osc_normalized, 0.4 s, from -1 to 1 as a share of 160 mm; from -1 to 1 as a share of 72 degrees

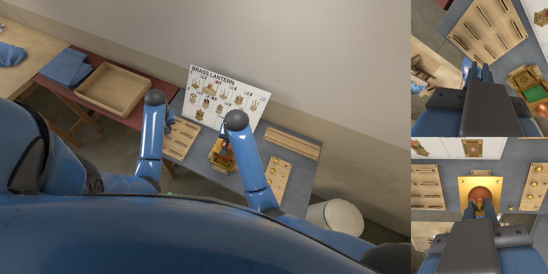R 449 1 220, 19 0 -98, 0 -100 0, 24. L 450 298 173, 0 0 -100, 42 -91 0, 13. Base. Camera 91 16 932, 43 12 -89, 26 -97 0

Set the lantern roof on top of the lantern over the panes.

[-0.003, -0.002, -0.013, 0.001, 0.002, 0.000, 0.20, 0.000, 0.000, 0.000, 0.000, 0.000, 0.000, 0.72, 0.000, 0.000, 0.000]
